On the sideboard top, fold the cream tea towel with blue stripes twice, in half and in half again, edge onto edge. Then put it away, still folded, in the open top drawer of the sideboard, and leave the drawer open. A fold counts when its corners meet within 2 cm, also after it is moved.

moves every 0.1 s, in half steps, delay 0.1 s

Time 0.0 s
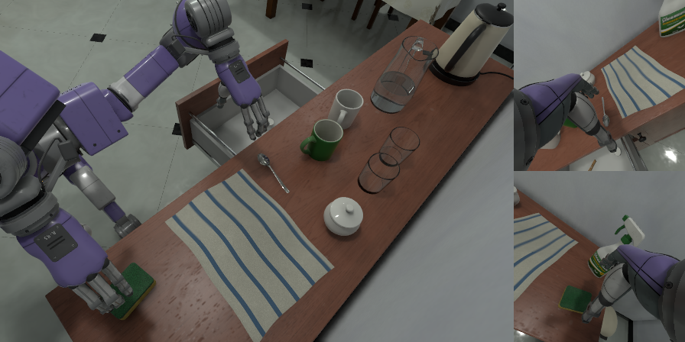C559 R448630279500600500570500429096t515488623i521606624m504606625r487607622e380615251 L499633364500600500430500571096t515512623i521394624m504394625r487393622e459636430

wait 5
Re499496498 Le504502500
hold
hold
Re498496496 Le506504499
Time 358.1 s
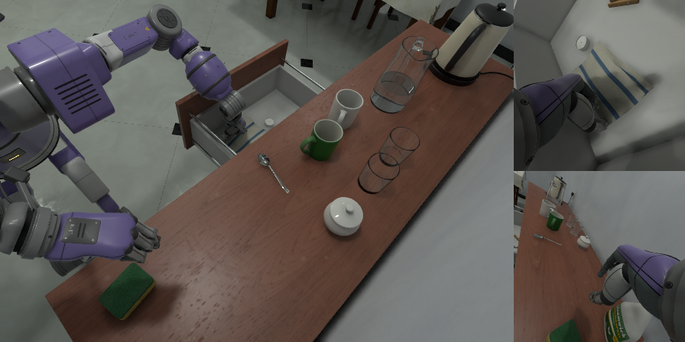C559 R460628288526597502596474508021t515522624i515573625m507543574r490540566e363597242 L491731425456589486441460430000t515474624i520465572m506456574r490459566e443635445

L506510494
L505510497
L504506498
hold
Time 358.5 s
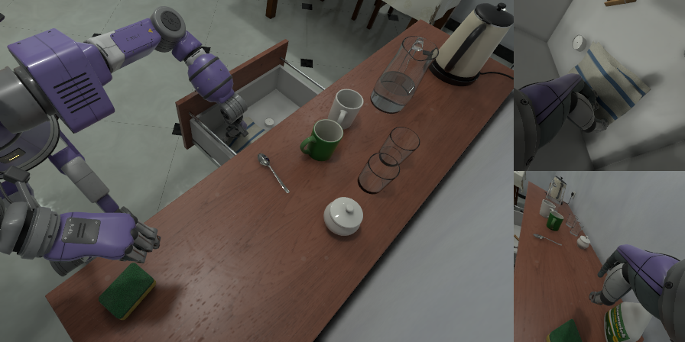C559 R460628288526597502596474508021t515522624i515573625m507543574r490540566e363597242 L492733424456589486441460430000t514474624i520465572m506456574r490459566e445635444

hold
L500488500
L502472499
L508464498498500496500
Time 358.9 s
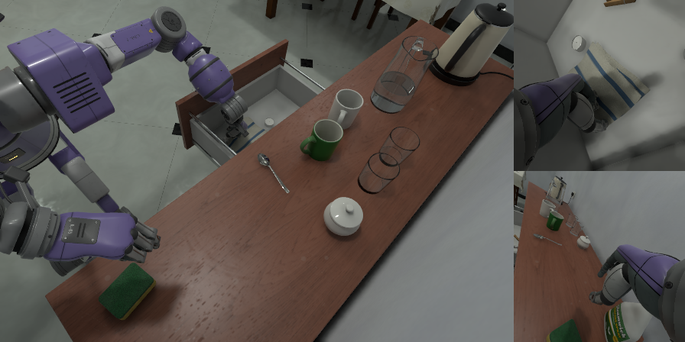C559 R461628288526597502596474508021t515522624i515573625m507543574r490540566e363598242 L492732423456589486441460430000t515474624i520465572m506456574r490459566e444636445

L514460492495500491500
L524456485491500487500
L532456480486500483500
L536456478484500479500
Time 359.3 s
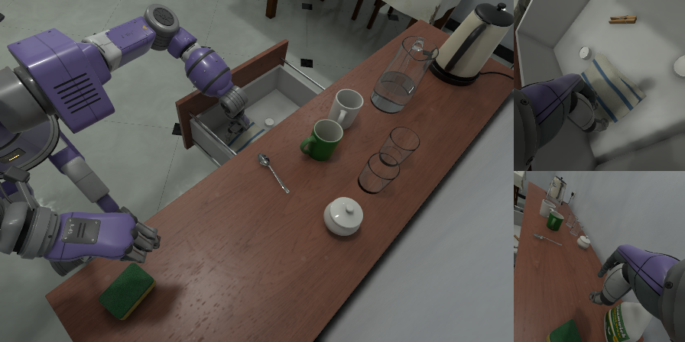C559 R460628288526597502596474508021t515522624i515573625m507543574r490540566e363598242 L496723421463591482438461431000t515474624i520465572m506456574r490459566e438637447

L532460480485500481500
L518476488492500489500e489496506
Le496498502
hold
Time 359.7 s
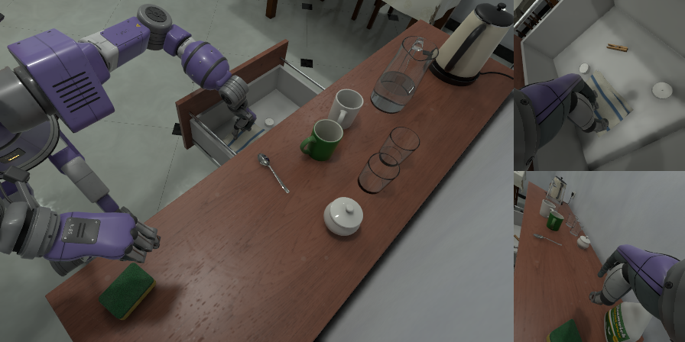C559 R460628288526597502596474508021t515522624i515573625m507543574r490540566e363597242 L502716417473593474434463435000t515474624i520465572m506456574r490459566e435637449

hold
hold
hold
L513512486495500496500
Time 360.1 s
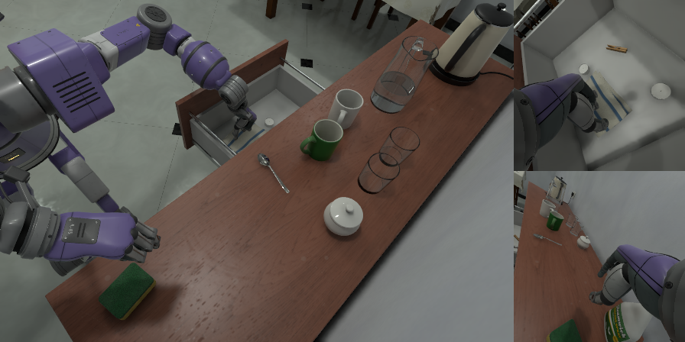C559 R460628288526597502596474508021t515522624i515573625m507543574r490540566e363597242 L502717417474593474434463435000t515474624i520465572m506456574r490459566e435637449

L523524472493500490500
L528530467492500489500
L523530472492500489500
L515528481e518500491
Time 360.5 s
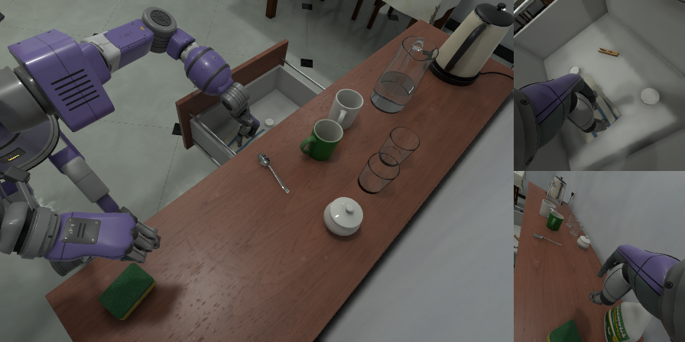C559 R460628288526597502596474508021t515522624i515573625m507543574r490540566e363597242 L507722411480593469432464437000t515474624i520465572m506456574r490459566e439639446

L508524489498500496500e518498491
L504524495e516498491
L501526497e514498492
L501526497
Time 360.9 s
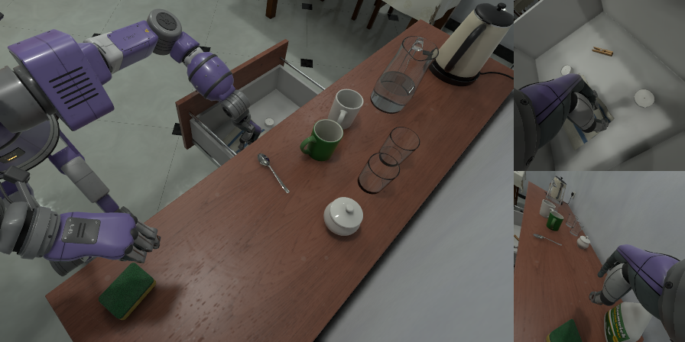C559 R460628288526597502596474508021t515522624i515573625m507543574r490540566e363597242 L508728410481593468431464437000t515474624i520465572m506456574r490459566e443638445

L502526499
L501524497
L501522497
L500514500
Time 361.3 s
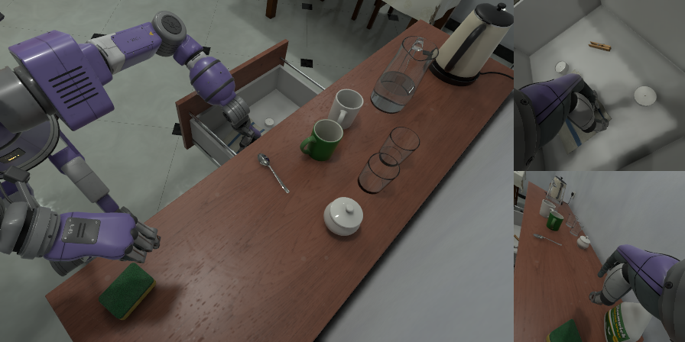C559 R460628288526597502596474508021t515522624i515573625m507543574r490540566e363597242 L509733409481593468431464437000t515474624i520465572m506456574r490459566e446638443

L500506500
hold
hold
L500492500
L500484500
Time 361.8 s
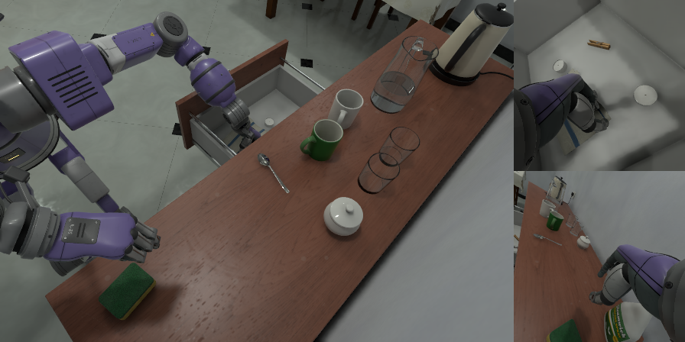C559 R460628288526597502596474508021t515522624i515573625m507543574r490540566e363597242 L509732409481593468431464437000t515474624i520465572m506456574r490459566e446638443

L500480500
L500480500
L499480503
L499480503
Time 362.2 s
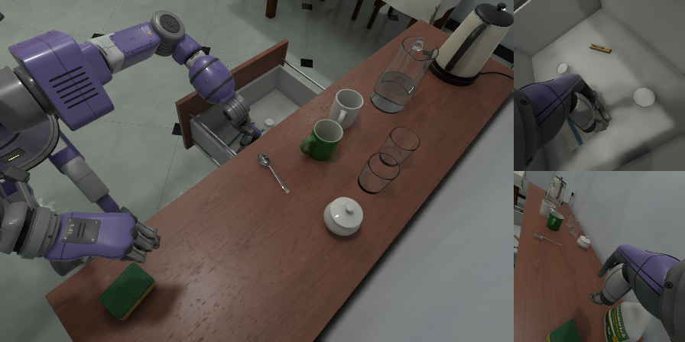C559 R460628288526597502596474508021t515522624i515573625m507543574r490540566e363597242 L509729409481593468431464437000t515474624i520465572m506456574r490459566e443639444

L496476505501500502500
L490474510502500504500
L482470521504500507500
L477464528507500510500
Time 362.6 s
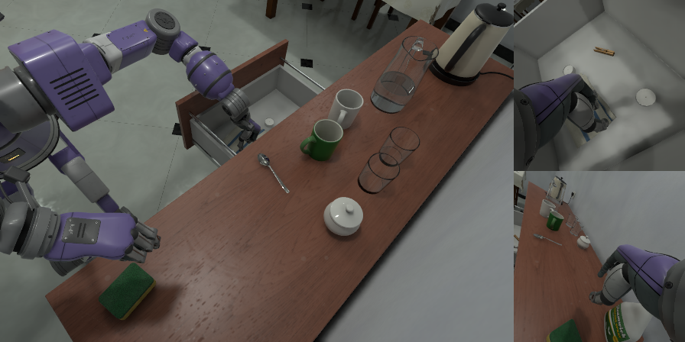C559 R460628288526597502596474508021t515522624i515573625m507543574r490540566e363597242 L506723412479593470432464436000t515474624i520465572m506456574r490459566e440639446

L476462531507500510500
L478468526507500508500
L486482517503500505500
L494494506502500504500
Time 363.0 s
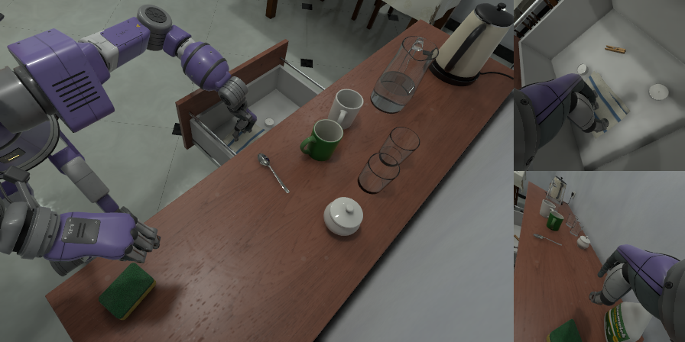C559 R460628288526597502596474508021t515522624i515573625m507543574r490540566e363597242 L502717417474593473434463435000t515474624i520465572m506456574r490459566e435638449

hold
hold
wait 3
L502502499
hold
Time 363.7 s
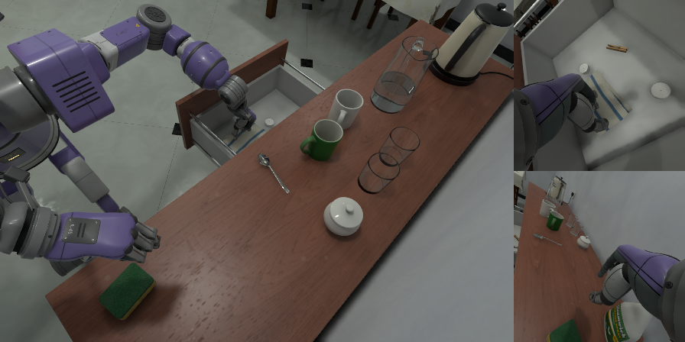C559 R460628288526597502596474508021t515522624i515573625m507543574r490540566e363597242 L502717417473593474434463435000t515474624i520465572m506456574r490459566e435638449

hold
hold
L502468504504502495500t500511500i501494531e488492507
L503436505507504492500t500517501i498460553e479488511
L502420508510504490500t500521500i497451548e477486512
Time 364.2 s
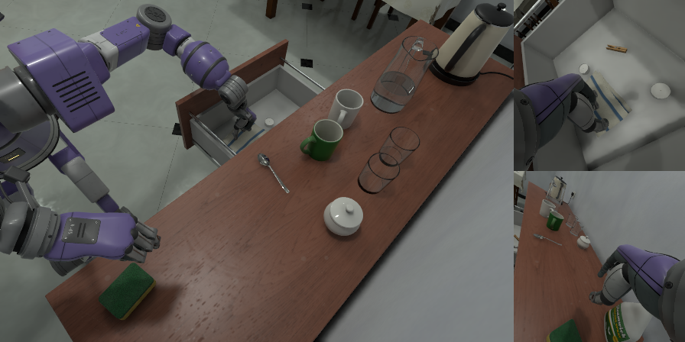C559 R461628288526597502596474508021t515522624i515573625m507543574r490540566e363597242 L502710418476594476432466435010t515482624i521459603m506456574r490459566e433636450

L500416509510504490500t500519500i496450522e476492511
L503408505510504490500i496471503e480492509
L504406503510504490500t500506500e488488507
L504398498510506490500e494486506
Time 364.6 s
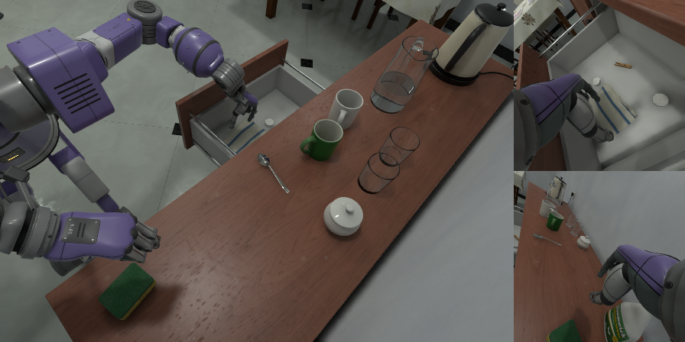C559 R460628288526597502596474508021t515522624i515573625m507543574r490540566e363597242 L503694419482597483428476435053t515500625i516408626m506456574r490459566e429634452

L502390495509506491500
L501384493509508491500
L501388488507512492500
L495396473507520492500
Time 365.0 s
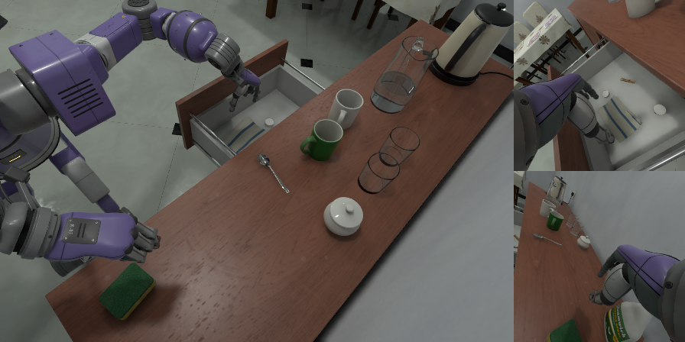C559 R460628288526597502596474508021t515522624i515573625m507543574r490540566e363598242 L504671419489599491424485437055t515501625i515406626m506456574r490459566e430633452

L491404457505530493500e520490494
R500500500 L485426447503536494500e516488496
L483442443502538495500
L483456443502538495500
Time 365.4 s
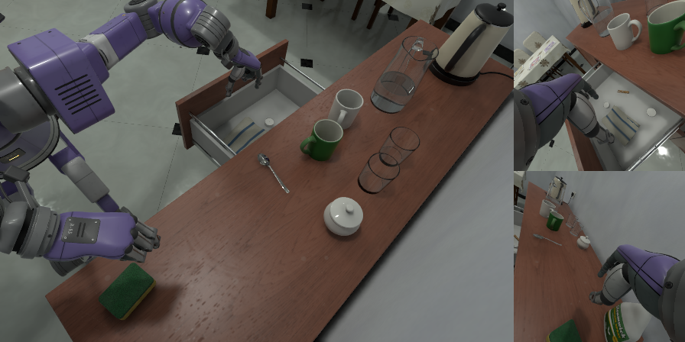C559 R460628288526597502596474508021t515522624i515573625m507543574r490540566e363597242 L501653410493600496411492455055t515501625i515406626m506456574r490459566e433631451

L483456443500538496500
L481456444500540496500
L483456443501540497500
L484458445503538496500
